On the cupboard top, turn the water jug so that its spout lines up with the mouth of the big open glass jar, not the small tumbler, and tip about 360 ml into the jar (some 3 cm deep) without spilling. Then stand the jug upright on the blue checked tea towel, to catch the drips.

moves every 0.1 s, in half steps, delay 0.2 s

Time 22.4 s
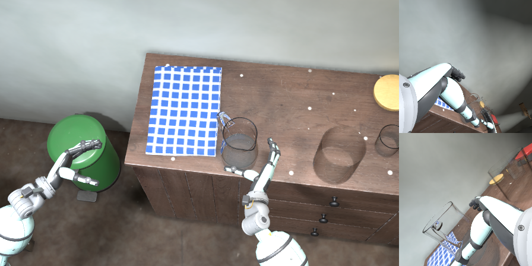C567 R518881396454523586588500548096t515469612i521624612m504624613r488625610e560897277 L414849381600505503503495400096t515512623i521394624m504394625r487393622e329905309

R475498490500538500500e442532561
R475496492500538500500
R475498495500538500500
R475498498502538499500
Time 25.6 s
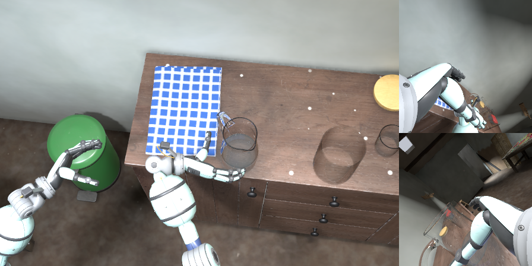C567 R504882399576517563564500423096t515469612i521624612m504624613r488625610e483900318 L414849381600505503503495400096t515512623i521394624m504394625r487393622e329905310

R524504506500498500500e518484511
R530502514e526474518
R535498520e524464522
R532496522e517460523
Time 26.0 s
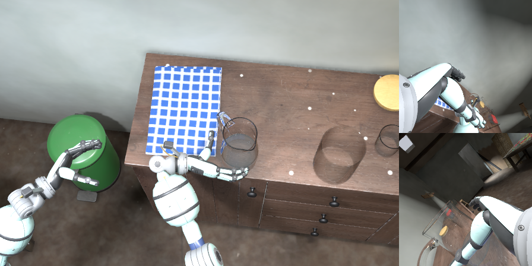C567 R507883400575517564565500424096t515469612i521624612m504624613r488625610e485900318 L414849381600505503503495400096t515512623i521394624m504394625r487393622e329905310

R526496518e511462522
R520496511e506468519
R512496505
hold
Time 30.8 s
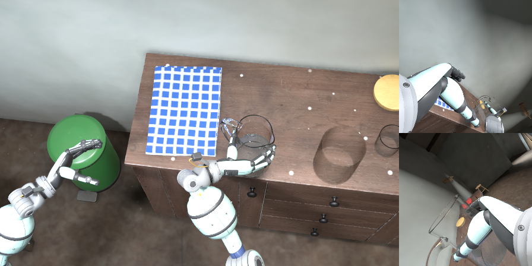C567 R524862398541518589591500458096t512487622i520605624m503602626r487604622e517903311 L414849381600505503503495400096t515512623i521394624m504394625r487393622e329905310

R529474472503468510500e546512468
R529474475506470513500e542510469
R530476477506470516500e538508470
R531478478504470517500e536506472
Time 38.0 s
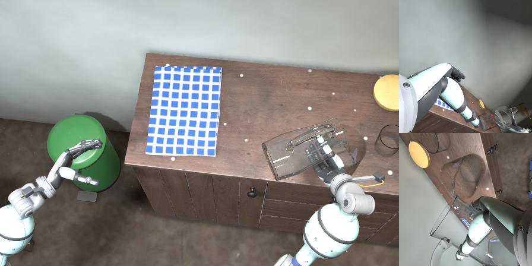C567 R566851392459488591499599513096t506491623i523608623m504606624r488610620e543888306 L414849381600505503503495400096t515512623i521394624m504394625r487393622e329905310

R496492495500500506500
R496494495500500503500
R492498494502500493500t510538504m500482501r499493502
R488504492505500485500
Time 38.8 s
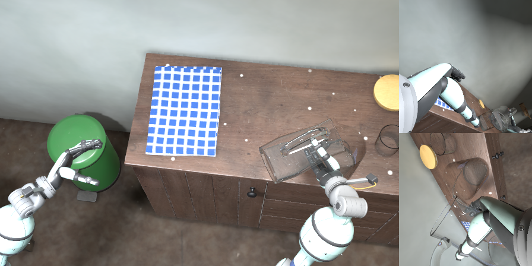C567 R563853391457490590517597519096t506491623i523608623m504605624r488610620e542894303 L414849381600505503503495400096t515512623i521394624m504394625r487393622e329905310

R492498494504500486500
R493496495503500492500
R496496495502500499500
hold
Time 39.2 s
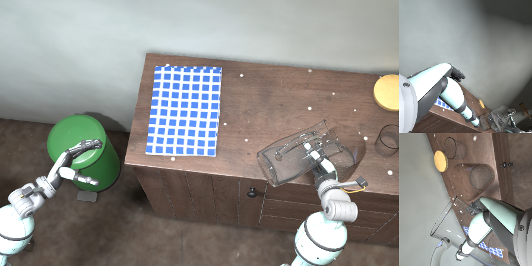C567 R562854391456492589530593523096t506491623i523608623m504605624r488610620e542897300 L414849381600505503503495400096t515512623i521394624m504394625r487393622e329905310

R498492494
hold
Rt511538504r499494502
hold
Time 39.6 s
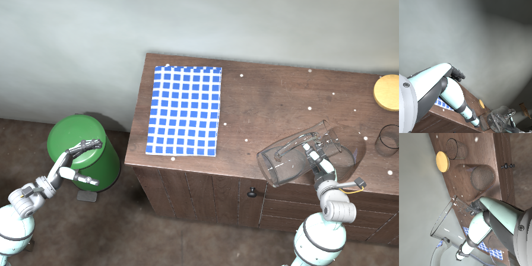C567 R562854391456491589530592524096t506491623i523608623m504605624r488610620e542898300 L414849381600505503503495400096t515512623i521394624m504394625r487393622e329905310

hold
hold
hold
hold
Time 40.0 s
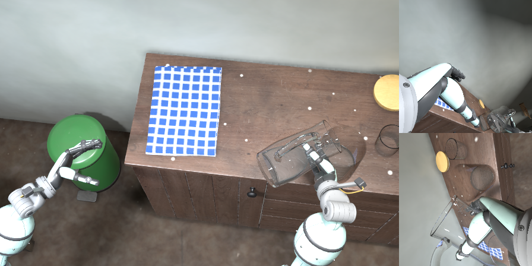C567 R562854391456491589530592524096t506491623i523608623m504605624r488610620e542898300 L414849381600505503503495400096t515512623i521394624m504394625r487393622e329905310

hold
hold
hold
Rt512538504
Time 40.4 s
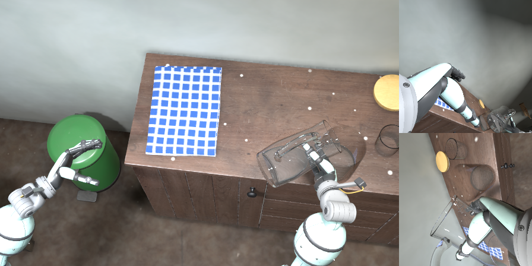C567 R562854391456491589530592524096t506491623i523608623m504605624r488610620e542898300 L414849381600505503503495400096t515512623i521394624m504394625r487393622e329905310

hold
hold
hold
hold
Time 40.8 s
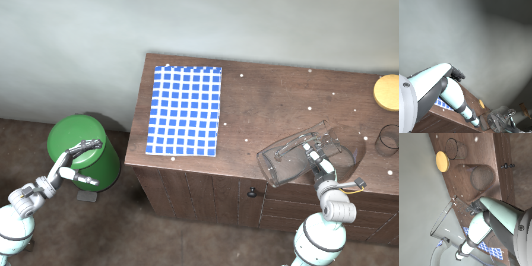C567 R562854391456491589530592524096t507491623i523608623m504605624r488610620e542898300 L414849381600505503503495400096t515512623i521394624m504394625r487393622e329905310

hold
hold
R502490496496500514500
R506486498491500523500
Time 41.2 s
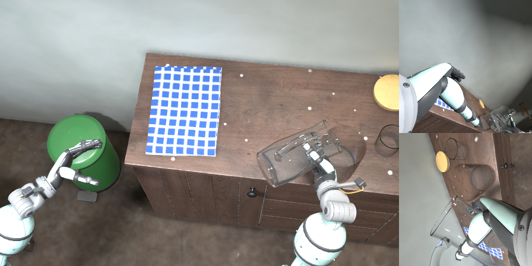C567 R562854391456491589530592524096t507491623i523608623m504605624r488610620e542898300 L414849381600505503503495400096t515512623i521394624m504394625r487393622e329905310

R507484499491500529500
R509486498489500530500
R509486498491500529500
R510484499492500528500
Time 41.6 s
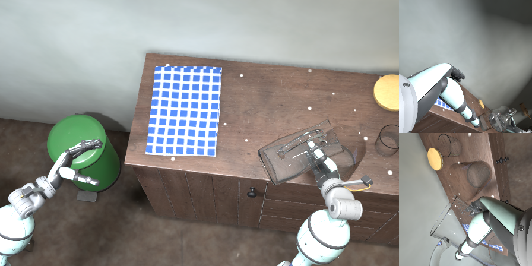C567 R563853391457489590515597518096t507491623i523608623m504605624r488610620e542894303 L414849381600505503503495400096t515512623i521394624m504394625r487393622e329905310

R507484499493500522500
R504482499493500519500
R503486497495502515500t508538504
R502486496496500514500
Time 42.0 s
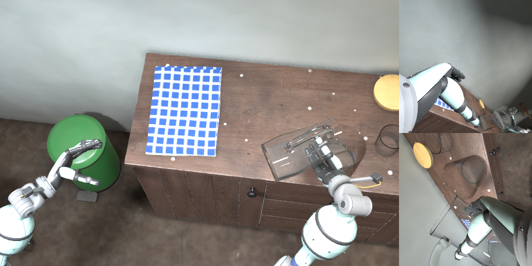C567 R566851392459488590501599514096t508491623i523608623m504605624r488610620e543889306 L414849381600505503503495400096t515512623i521394624m504394625r487393622e329905310

R502488496498500513500
R502490496496500511500t507538504
R499492496
hold
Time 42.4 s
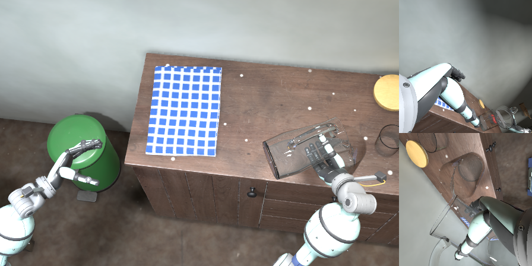C567 R567850392460487591495599512096t508490623i523608623m504605624r488610620e543887307 L414849381600505503503495400096t515512623i521394624m504394625r487393622e329905310

hold
R498494494500500503500
R495496494503500497500
R489500494504500489500e499514490
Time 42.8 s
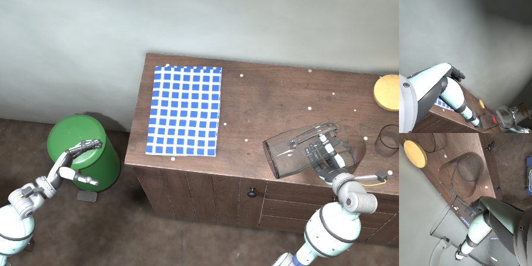C567 R567850392460487591495599512096t508490623i523608623m504605624r488610620e543887307 L414849381600505503503495400096t515512623i521394624m504394625r487393622e329905310

R485506492507500481500e500522487
R485508492508500475500e495526485
R485506492508500472500e492526488
R485502492508500472500e494522490
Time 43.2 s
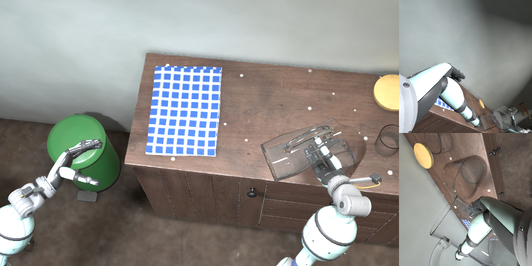C567 R564853391458489590510598517096t507490623i523608623m504605624r488610620e543892303 L414849381600505503503495400096t515512623i521394624m504394625r487393622e329905310

R485500492509500477500e495518491
R488498492507500481500e493516492
R493496492504500489500e494506500
hold
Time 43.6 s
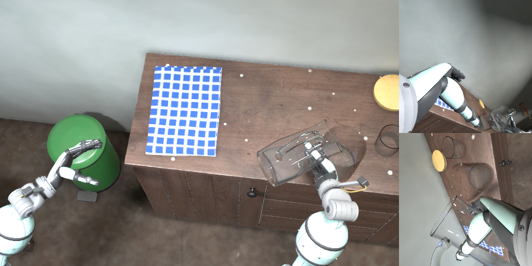C567 R562854391456491590530593523096t506491623i523608623m504605624r488610620e543898300 L414849381600505503503495400096t515512623i521394624m504394625r487393622e329905310

hold
Rt511538504
hold
hold
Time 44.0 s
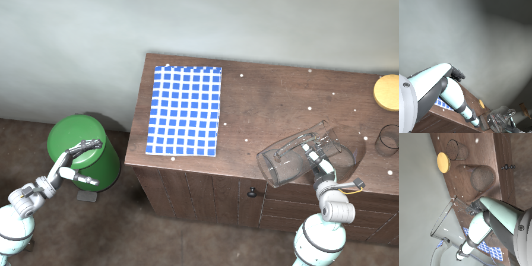C567 R561854390456492590532592524096t506491623i523608623m504605624r488610620e543898299 L414849381600505503503495400096t515512623i521394624m504394625r487393622e329905310

hold
R496492495
hold
R498492494t512538504
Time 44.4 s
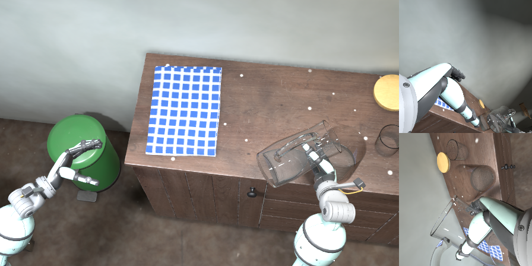C567 R561854390456492590532592524096t506491623i523608623m504605624r488610620e543898299 L414849381600505503503495400096t515512623i521394624m504394625r487393622e329905310

hold
hold
hold
hold
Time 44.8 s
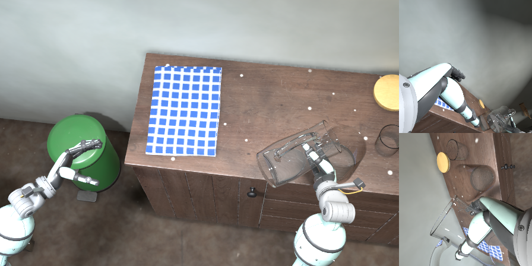C567 R561854390456492590532592524096t507491623i523608623m504605624r488610620e543898299 L414849381600505503503495400096t515512623i521394624m504394625r487393622e329905310

hold
R499492496500500503500
R498494494502500499500
R495496494503500492500
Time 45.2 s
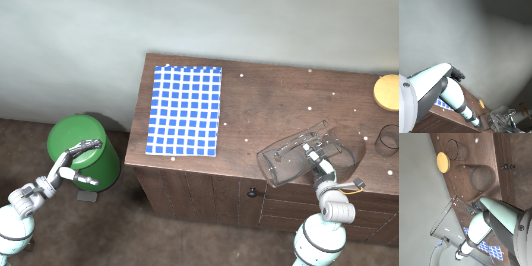C567 R561854390456492590532592524096t507491623i523608623m504605624r488610620e543898299 L414849381600505503503495400096t515512623i521394624m504394625r487393622e329905310

R492494491506500482500
R488490489509500474500
R478488490511502470500
R469488495511500470500
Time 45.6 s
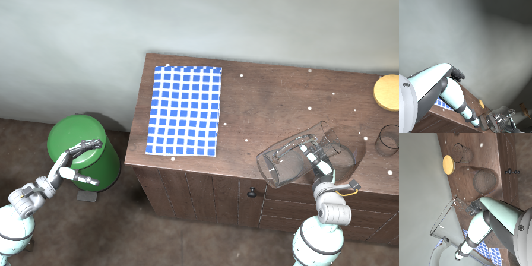C567 R560854389455494589545585528096t508490623i523608623m504605624r488610620e543901297 L414849381600505503503495400096t515512623i521394624m504394625r487393622e329905310

R462488499511500470500t509538504
R457488502511500470500
R450492509512500468500
R445492513512498468500
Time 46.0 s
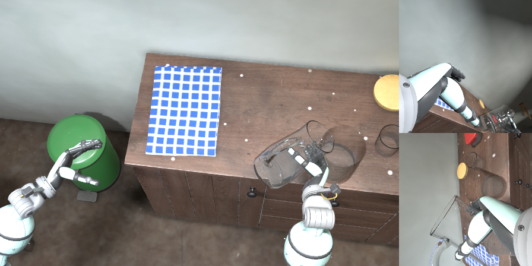C567 R553854390454498589564568535096t507490623i522608623m503605624r488610620e542905294 L414849381600505503503495400096t515512623i521394624m504394625r487393622e329905310

R438494519511498470500
R433494523512498468500
R424498531511498467500
R419500538511498467500
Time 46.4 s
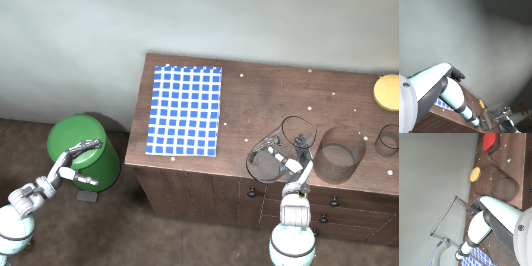C567 R541854394453501588578546541096t507490623i522608623m503605625r487609620e539908294 L414849381600505503503495400096t515512623i521394624m504394625r487393622e329905310

R413500543511496470500
R410502549511496472500
R407504551510496475500e455500533
R408504553509496479500
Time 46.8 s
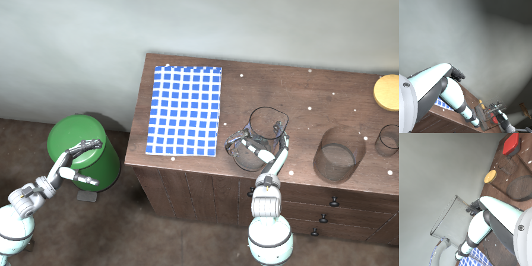C567 R523856404452506587586523546096t508490623i521607623m503605625r487609621e531910298 L414849381600505503503495400096t515512623i521394624m504394625r487393622e329905310

R412506554507496484500t507539504i499475505
R414506556505496488500
R415508557503496492500e447484540
R416510559502496499500e469468540
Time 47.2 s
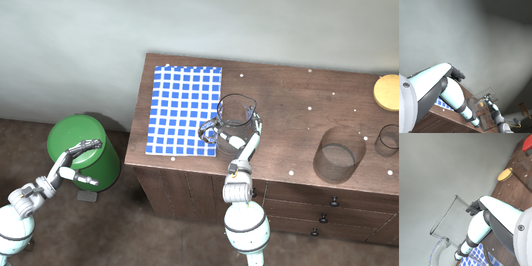C567 R504858417450507586587509549096t508490623i521606624m503605625r487609621e521910305 L414849381600505503503495400096t515512623i521394624m504394625r487393622e329905310

R420514558500496500500e489456539
R423516558t506539504i500478505r501495501e494446542
R426522558500498500500e487444543
R429526558501498502500e461456541
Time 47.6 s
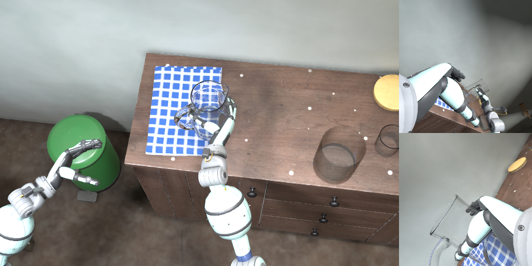C567 R487863430448508585585507552096t508490623i521606624m503605625r487609621e517903312 L414849381600505503503495400096t515512623i521394624m504394625r487393622e329905310

R435532553500498503500
R441538545498498501500t506540504i499476505r500497501
R456538532
R470542520
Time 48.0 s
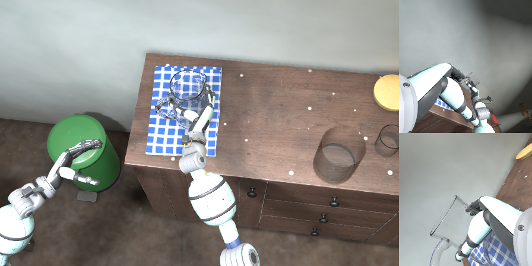C567 R472871443446507584584507553096t506489622i522607624m503604625r487609620e507897318 L414849381600505503503495400096t515512623i521394624m504394625r487393622e329905310

R485536507
R493528501
R499510496
hold
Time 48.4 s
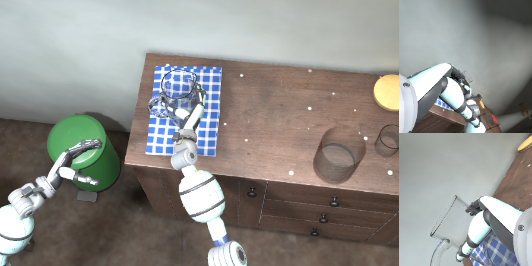C567 R468880447446507584584507553096t506489622i522606624m503604625r487609620e501899319 L414849381600505503503495400096t515512623i521394624m504394625r487393622e329905310

hold
hold
R502502496500500497500t503526505i499486504m501489501r500497501
R500502494t500506501i500497501m500498500r500499500
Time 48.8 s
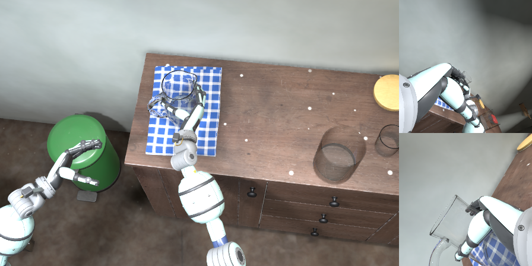C567 R468880446446507584584507553096t508489623i522606624m503604625r488609620e501899318 L414849381600505503503495400096t515512623i521394624m504394625r487393622e329905310

R502500493t499500500i500499500m500501500r500501500
R502500493500500500500i500499500r500502499
Rt499500500m500501500
R502500493i500500499m500501500r500502499
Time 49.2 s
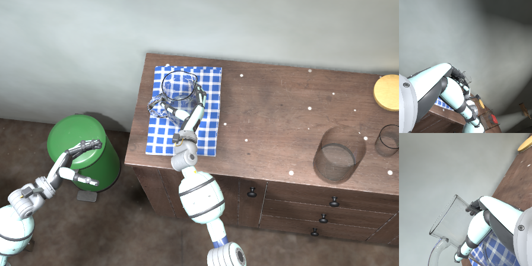C567 R468881446446508584584506553096t509486622i523608623m503606625r488610620e501899318 L414849381600505503503495400096t515512623i521394624m504394625r487393622e329905310

R503500492t498499499i500503498m500503499r500504498
R505500490t502492497i499508495m500507497r500507495
R511500485t505490495i499511493m500510495r500507495
R516500478t506490495i499512492m500510494r500507495e516500497
